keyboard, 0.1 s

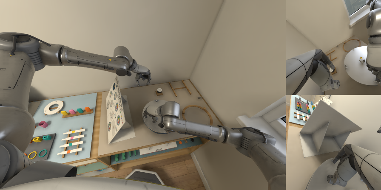R 48 654 345, 0 100 1, -80 -1 60, 26, tips 14 23 134, 15 83 136, 7 47 80, -11 43 71. L 3 473 505, 0 100 0, -93 0 -35, 24, tips 14 -23 135, 17 -79 136, 7 -47 80, -11 -44 71. Base. Camera 1627, 0 76 65, 100 0 0

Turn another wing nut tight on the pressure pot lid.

R> a9 w4 q2 x3 L> x1
